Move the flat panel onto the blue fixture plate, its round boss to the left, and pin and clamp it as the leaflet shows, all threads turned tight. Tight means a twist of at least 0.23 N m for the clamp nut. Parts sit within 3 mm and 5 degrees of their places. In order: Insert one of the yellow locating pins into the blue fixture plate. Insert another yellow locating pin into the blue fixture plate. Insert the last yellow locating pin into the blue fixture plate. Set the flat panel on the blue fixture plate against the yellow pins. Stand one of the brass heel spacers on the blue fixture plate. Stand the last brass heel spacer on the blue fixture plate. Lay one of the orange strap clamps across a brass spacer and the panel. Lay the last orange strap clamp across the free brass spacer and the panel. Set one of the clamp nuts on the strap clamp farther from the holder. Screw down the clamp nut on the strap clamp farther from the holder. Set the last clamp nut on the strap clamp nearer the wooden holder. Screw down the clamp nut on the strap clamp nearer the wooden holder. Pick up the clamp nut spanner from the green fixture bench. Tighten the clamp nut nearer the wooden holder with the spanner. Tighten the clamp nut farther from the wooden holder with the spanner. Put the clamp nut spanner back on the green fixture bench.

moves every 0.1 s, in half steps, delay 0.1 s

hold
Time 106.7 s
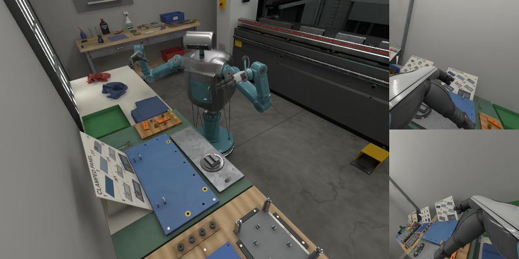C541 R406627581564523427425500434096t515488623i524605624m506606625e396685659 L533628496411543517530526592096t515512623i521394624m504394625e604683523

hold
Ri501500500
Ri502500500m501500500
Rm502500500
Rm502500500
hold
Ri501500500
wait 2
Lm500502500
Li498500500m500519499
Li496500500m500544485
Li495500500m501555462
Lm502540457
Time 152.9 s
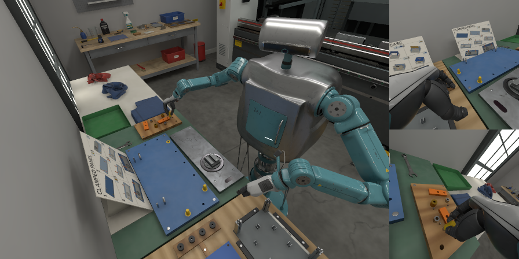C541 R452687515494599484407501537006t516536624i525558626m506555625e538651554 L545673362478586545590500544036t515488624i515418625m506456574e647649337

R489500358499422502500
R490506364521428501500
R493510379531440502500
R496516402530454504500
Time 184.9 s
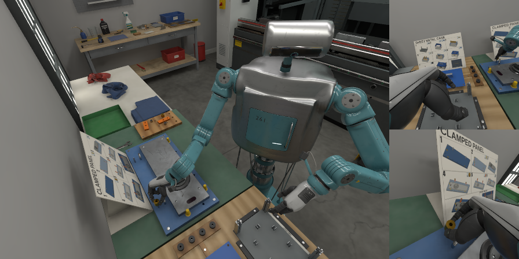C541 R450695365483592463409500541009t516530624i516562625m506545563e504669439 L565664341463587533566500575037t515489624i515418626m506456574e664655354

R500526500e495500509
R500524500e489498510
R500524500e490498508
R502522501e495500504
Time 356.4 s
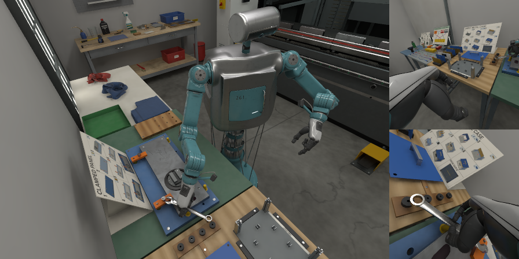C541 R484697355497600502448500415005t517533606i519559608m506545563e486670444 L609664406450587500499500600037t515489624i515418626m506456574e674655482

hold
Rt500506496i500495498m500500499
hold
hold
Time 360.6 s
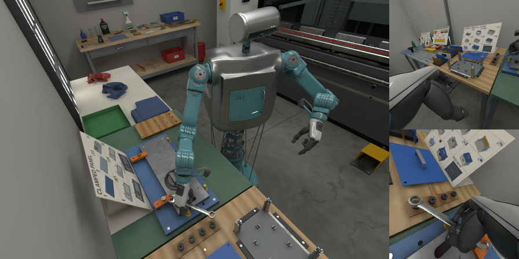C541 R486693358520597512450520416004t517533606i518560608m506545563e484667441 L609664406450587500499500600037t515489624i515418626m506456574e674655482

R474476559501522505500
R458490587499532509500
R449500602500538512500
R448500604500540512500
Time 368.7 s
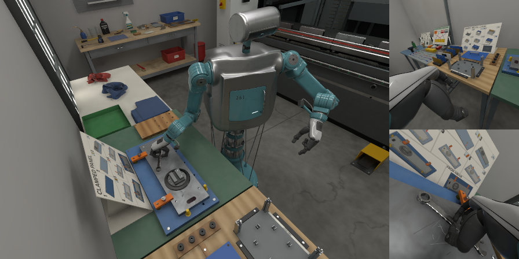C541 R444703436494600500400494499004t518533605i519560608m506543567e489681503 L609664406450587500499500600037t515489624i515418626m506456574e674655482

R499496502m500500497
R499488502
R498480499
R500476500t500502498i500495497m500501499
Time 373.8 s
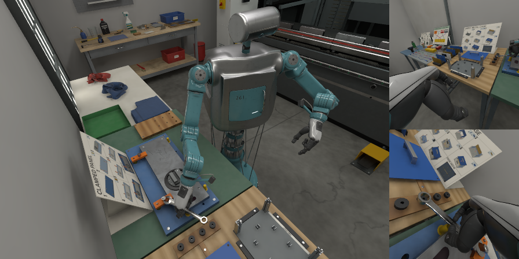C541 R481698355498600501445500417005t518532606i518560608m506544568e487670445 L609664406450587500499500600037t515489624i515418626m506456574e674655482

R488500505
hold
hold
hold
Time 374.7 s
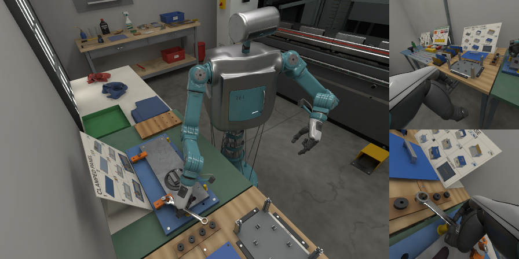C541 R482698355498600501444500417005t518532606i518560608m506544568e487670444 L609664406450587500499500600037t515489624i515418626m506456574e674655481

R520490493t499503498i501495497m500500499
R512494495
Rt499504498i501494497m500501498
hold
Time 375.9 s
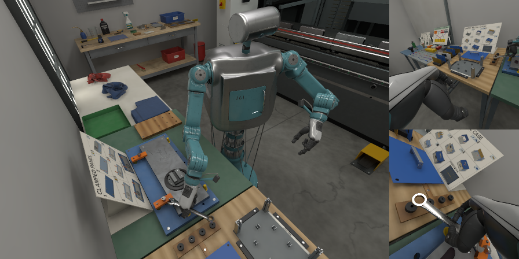C541 R486698355500600500446500416004t517532607i519558607m506545563e489671445 L609664406450587500499500600037t515489624i515418626m506456574e674655482

R492504514499498497500
R487502506
R486500503
R487500502
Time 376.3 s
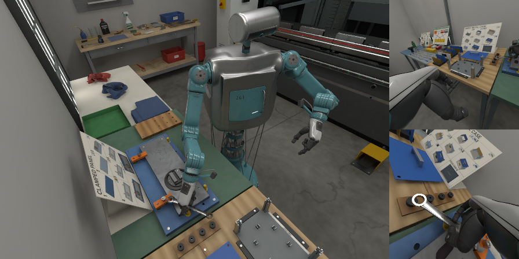C541 R485698358502600499447500415004t517532607i519558607m507545562e487673448 L609664406450587500499500600037t515489624i515418626m506456574e674655482

R489500503
R489500503
R489500503t500508495i500494498
R489500503
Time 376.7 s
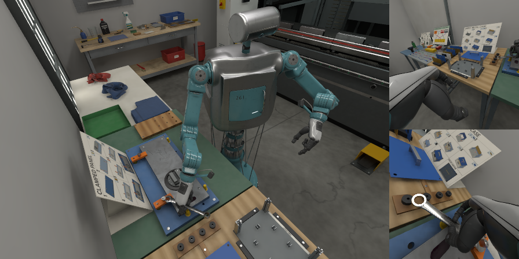C541 R482698358502600499447500415004t517532607i519558607m507545562e486673449 L609664406450587500499500600037t515489624i515418626m506456574e674655482

R486500503
R486498503
hold
hold
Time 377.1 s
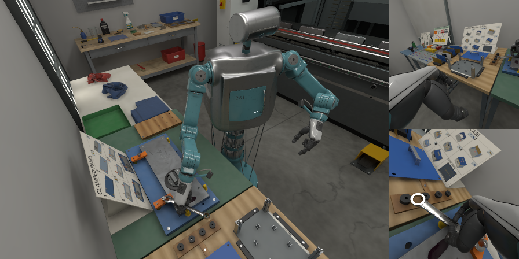C541 R481698358502600499448500415004t517532607i518558608m507545562e485673449 L609664406450587500499500600037t515489624i515418626m506456574e674655482

hold
hold
R500500500512500491500
R507500500526498483500
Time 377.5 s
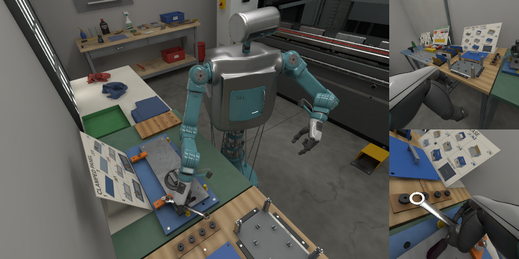C541 R481698359502600500448501415004t517532607i518558608m507545562e485673449 L609664406450587500499500600037t515489624i515418626m506456574e674655482

R515496495532496477500
R522494494531496479500
R525490494520498486500
R524490495509500493500
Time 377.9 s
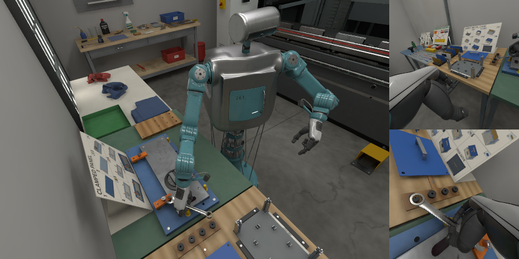C541 R485698359517596522451527417004t516532607i518558608m507545562e486667439 L609664406450587500499500600037t515489624i515418626m506456574e674655481

R514492499
hold
Rt501508494i501494498
hold
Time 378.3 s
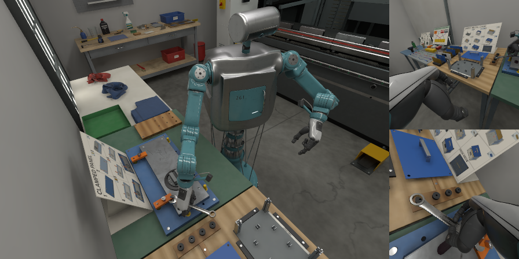C541 R487697358518596523452529417004t516533607i518558608m507545562e488665437 L609664406450587500499500600037t515489624i515418626m506456574e674655482

hold
R496502495491506507500
R490504489484514511500
R487504487479518516500
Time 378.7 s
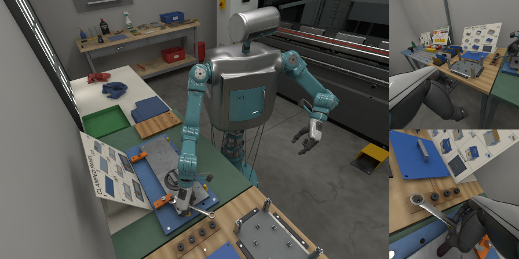C541 R486697357515597517447523418004t516533607i518559608m507545562e488666438 L609664406450587500499500600037t515489624i515418626m506456574e674655482

R485504486475520518500
R487506487475520518500
R488504488480518514500
R487502495488510509500
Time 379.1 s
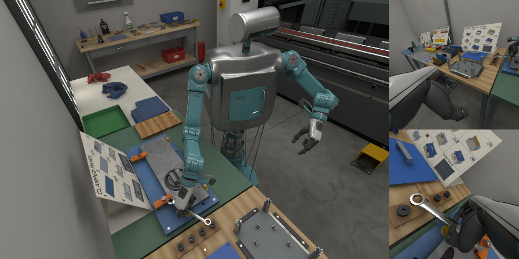C541 R483698354506600501436505424004t516533607i518559608m507545562e489669442 L609664406450587500499500600037t515489624i515418626m506456574e674655482

R486500501e488502509
R485502505e484500507
R488500505
R491500504
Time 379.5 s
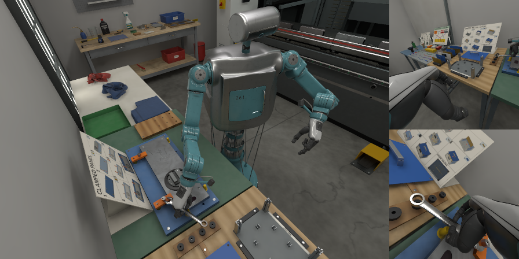C541 R480699354503600497433500425004t516533607i518559608m507545562e488670444 L609664406450587500499500600037t515489624i515418626m506456574e674655482

R491498504
R490500506
R488498505
R488498505
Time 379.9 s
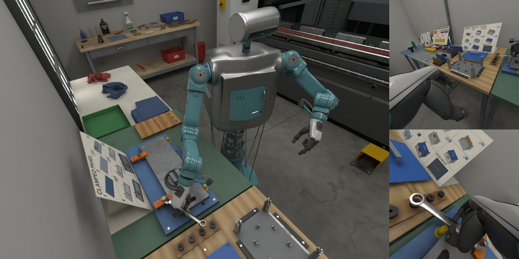C541 R479699354503600497434500425004t517533607i518559608m507545562e487670445 L609664406450587500499500600037t515489624i515418626m506456574e674655482

R487498506500502500500
R488500505
hold
hold
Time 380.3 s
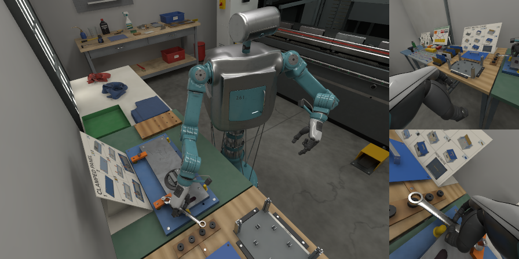C541 R478699355503600497433500425004t518532607i518559609m507545562e486670445 L609664406450587500499500600037t515489624i515418626m506456574e674655482

hold
R499498502509498489500
R505498499519496479500
R515496495524494475500
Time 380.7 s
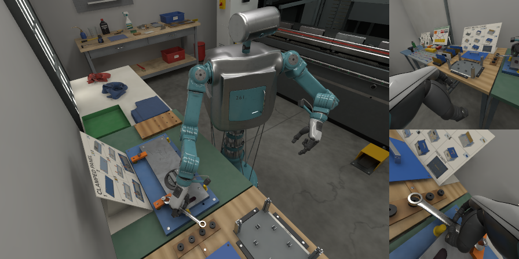C541 R478699355508600502434507425004t517533607i518559609m507545562e486670444 L609664406450587500499500600037t515489624i515418626m506456574e674655482

R521494492522494476500
R524490491514496485500
R521488492
R512492495501500498500
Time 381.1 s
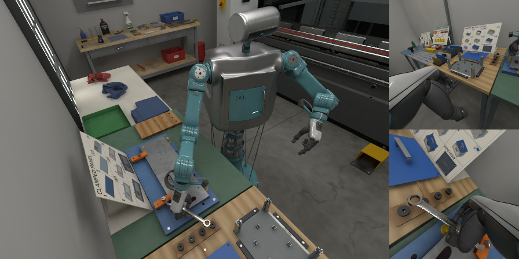C541 R483697354521597515439525425004t516533607i518559609m507545562e487664436 L609664406450587500499500600037t515489624i515418626m506456574e674655482

hold
hold
hold
hold
R502486504497496501500
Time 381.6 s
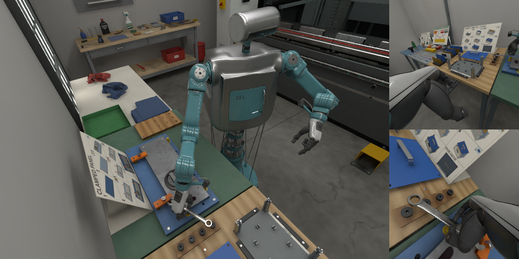C541 R484697354522596515439525425004t516533607i518559609m507545562e488664435 L609664406450587500499500600037t515489624i515418626m506456574e674655482

R503476511497490501500
R503484534492470502500
R504500556485450502500
R505508570480438502500
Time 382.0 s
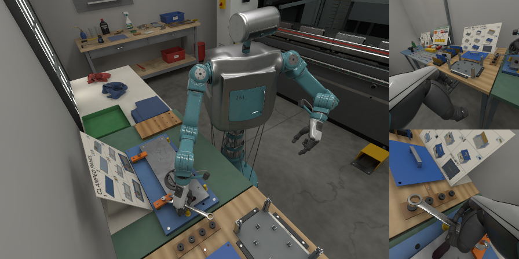C541 R485694358518597513451521416004t516533607i518559609m507545562e486666439 L609664406450587500499500600037t515489624i515418626m506456574e674655482

R505508573481436500500
R504510575483434501500
R505510570482436503500t502508494
R503508558485448502500
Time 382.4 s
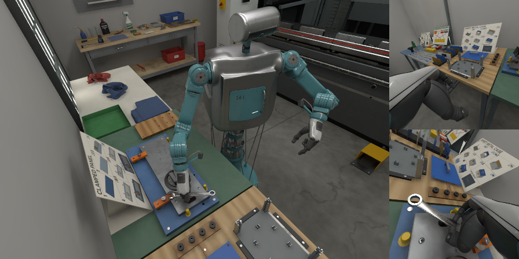C541 R486696375511599506500506400004t516533607i518559609m507545562e474675462 L609664406450587500499500600037t515489624i515418626m506456574e674655482

R503506541490464501500
R501504522496480500500
hold
R500498500
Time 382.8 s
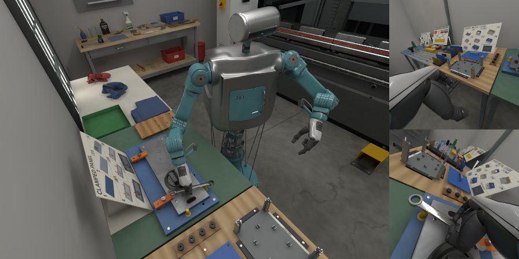C541 R486697380509600502517501401004t517533607i518559609m507545562e471675469 L609664406450587500499500600037t515489624i515418626m506456574e674655482

hold
hold
hold
R495502497513496498500
R491506492524492495500
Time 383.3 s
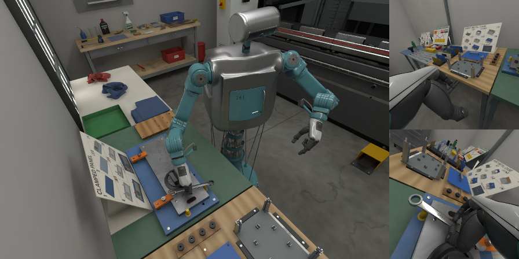C541 R486697380510599503517501401004t517533607i518559609m507545562e471675469 L609664406450587500499500600037t515489624i515418626m506456574e674655482

R487506490528492496500
R489504491528492496500
R488502493518496497500
R486500492507498500500
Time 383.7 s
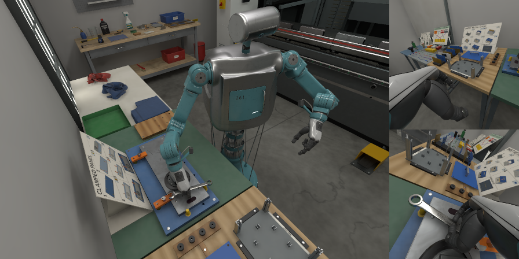C541 R484698379512597522523519404004t517533607i518559609m507545562e468670459 L609664406450587500499500600037t515489624i515418626m506456574e674655482

R488500493
R490498494
R490500494
R490500494
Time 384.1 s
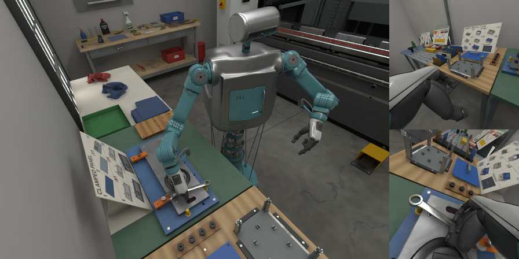C541 R481699378512596525524522405004t517533607i518559609m507545562e467668456 L609664406450587500499500600037t515489624i515418626m506456574e674655482

R491498495
R490498494
R488500493
R487500495
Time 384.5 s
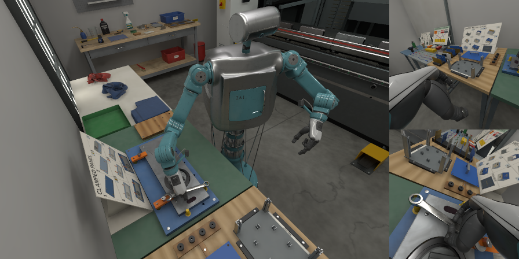C541 R480698377512596525524522405004t519533607i518559609m507545562e467668456 L609664406450587500499500600037t515489624i515418626m506456574e674655482

hold
hold
Rt500503500i501494497
Rt500501502
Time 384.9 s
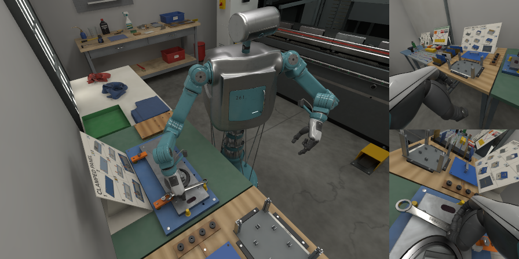C541 R478699376512596525524522405000t518540602i519553606m507545562e466667455 L609664406450587500499500600037t515489624i515418626m506456574e674655482

Rt499498505i500498502m500499512
Rt499500503
Rt499502502
Rt500504501
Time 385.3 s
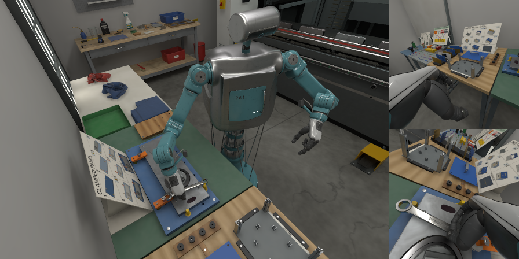C541 R478698377512596525524522405000t518539606i519552609m507543573e466667455 L609664406450587500499500600037t515489624i515418626m506456574e674655482

Rt501500500i500498498
Rt501501499i501497498m500500499
Rt500499499i500499498
R501498498t499494501i499507500
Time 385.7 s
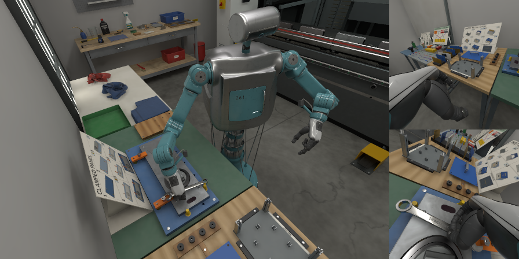C541 R478698377512596525524522405000t518540606i519552608m507543574e466667455 L609664406450587500499500600037t515489624i515418626m506456574e674655482

R501496498t499490500i498513500m500500501
R501496498t500488502i499514500
R501494498t500492501
R500494500t500496500
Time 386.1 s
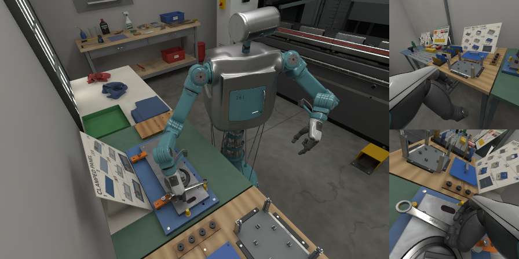C541 R479698376512596525524522405010t517529607i518565608m507543574e466667455 L609664406450587500499500600037t515489624i515418626m506456574e674655482

R500494500i499501500
R501496503
R506496506495498501500
R508494510489494503500
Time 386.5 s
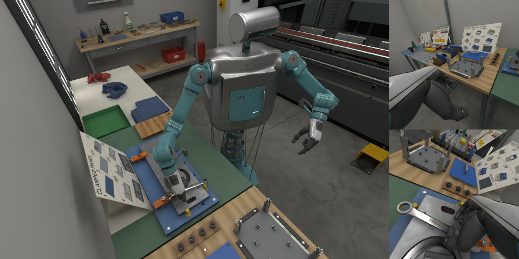C541 R479697377512596524524521405013t517527606i517567608m507543574e466667455 L609664406450587500499500600037t515489624i515418626m506456574e674655482

R512496512481490505500
R512500514478488506500
R514502515475488506500
R512502514475488506500
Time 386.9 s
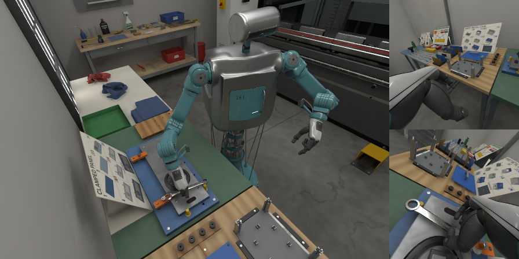C541 R481696379507599512530509405013t517527606i517567608m507543574e466670461 L609664406450587500499500600037t515489624i515418626m506456574e674655482

R511502513478488506500
R510502511481490505500
R508502507486494503500
hold
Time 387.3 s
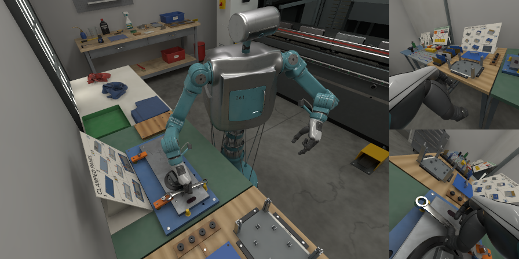C541 R483697381502600496537496407013t517527606i517567608m507543574e466673470 L609664406450587500499500600037t515489624i515418626m506456574e674655482

hold
hold
hold
R500506500500502500500
R498514499
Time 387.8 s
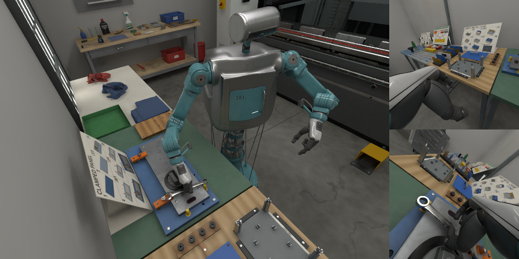C541 R483697381502600495537495407013t517527606i517567608m507543574e466673472 L609664406450587500499500600037t515489624i515418626m506456574e674655482

R500518500
R500516500
hold
hold
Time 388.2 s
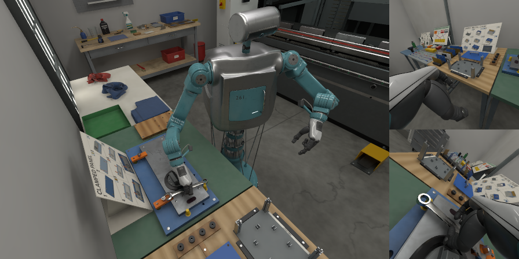C541 R484700380502600495537495407012t517528606i517567608m507543574e467674472 L609664406450587500499500600037t515489624i515418626m506456574e674655482

hold
Ri501495500
hold
Ri501495500
Ri500495500
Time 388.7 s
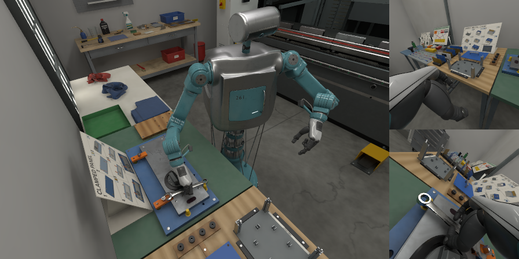C541 R483700380502600495537495407010t517529606i518563608m507543574e467674472 L609664406450587500499500600037t515489624i515418626m506456574e674655482

Ri500495500
Ri501495500
Ri501495500
Rt500501499i500498498
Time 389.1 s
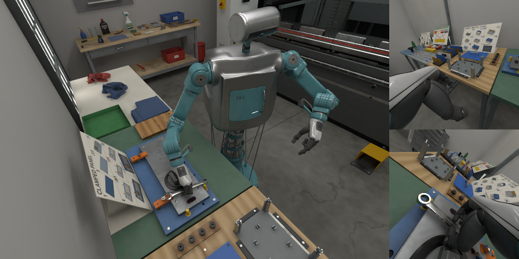C541 R483700380502600495537495407007t517529606i519558609m507543574e467674472 L609664406450587500499500600037t515489624i515418626m506456574e674655482

Rt500505499i500496497m500500497
Rt501507498i501495496
Rm500500497
Rt500505497i501494497m500500497
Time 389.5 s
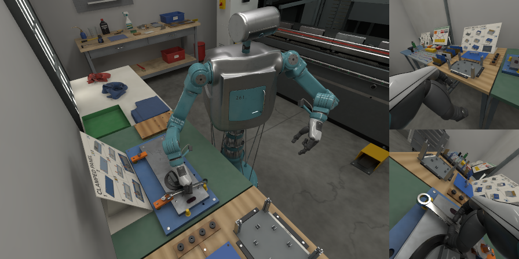C541 R483700381502600495537495407005t518531607i519557607m507543572e467674472 L609664406450587500499500600037t515489624i515418626m506456574e674655482

Rm500500497
Ri501496499m500500497
hold
Rm500500497
R501500498
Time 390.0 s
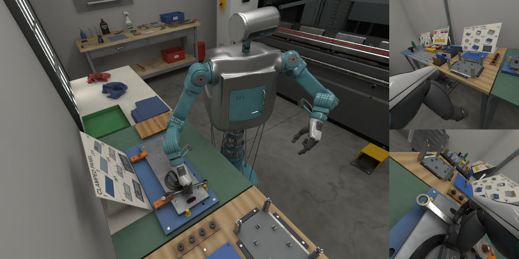C541 R483700381502600495537495407004t518531607i519557606m507544568e467674473 L609664406450587500499500600037t515489624i515418626m506456574e674655482

R503498499m500500497
R504494500
R504492500i500497500m500501498
R503492502t499501497i499499501
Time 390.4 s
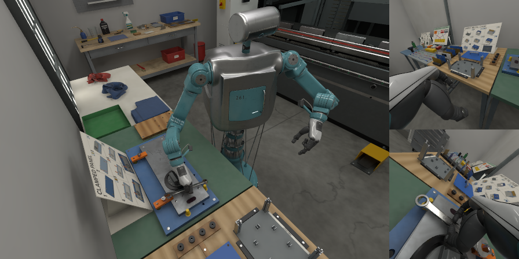C541 R484699381502600495537495407004t518531607i519557607m507544565e467674473 L609664406450587500499500600037t515489624i515418626m506456574e674655482

Rt499500497
R502498501i500498499m500500501
R500498500t500501498i501497498
Ri501496498
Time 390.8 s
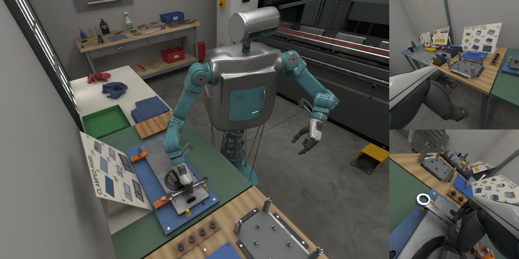C541 R484698381502600495537495407006t517530606i518559609m507545564e467674473 L609664406450587500499500600037t515489624i515418626m506456574e674655482

R500498500t501503498m500500499
Rt500504498i500495498
Ri501494497
Rt500504497m500501499
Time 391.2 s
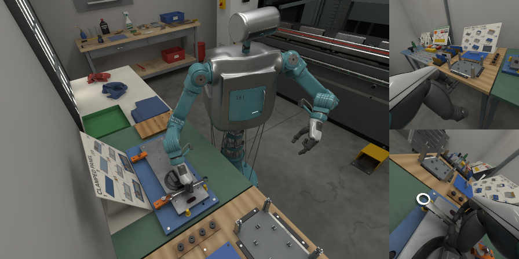C541 R484698381502600495537495407006t518531606i518559608m507544564e467674473 L609664406450587500499500600037t515489624i515418626m506456574e674655482

R500498500500502500500
R503498499503508502500t500504496
R507500497506514506500
R511500490506520506500
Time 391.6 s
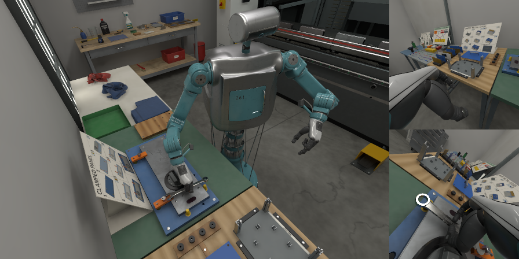C541 R485698381501600497533496406005t518532607i519558608m507545563e468674471 L609664406450587500499500600037t515489624i515418626m506456574e674655482

R512498484505524503500
R510498480502524501500
R507500481500520500500
hold
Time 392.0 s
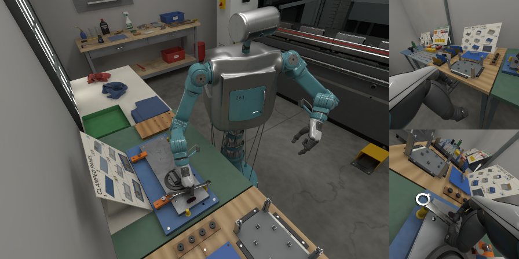C541 R486698378499600499519500402005t518532606i519558608m507545563e472675468 L609664406450587500499500600037t515489624i515418626m506456574e674655482

R502498497
hold
hold
hold
R501502498515502506500
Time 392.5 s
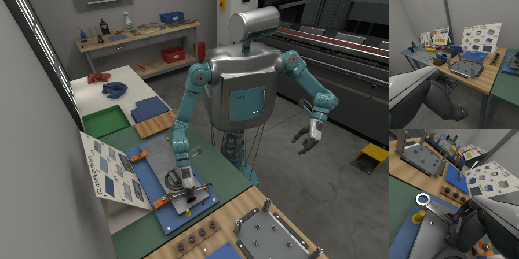C541 R487698377499600499515499401005t518532606i519558608m507545563e473676467 L609664406450587500499500600037t515489624i515418626m506456574e674655482

R499502497529504510500
R496500495524504507500
R493498496510502503500
R492500498
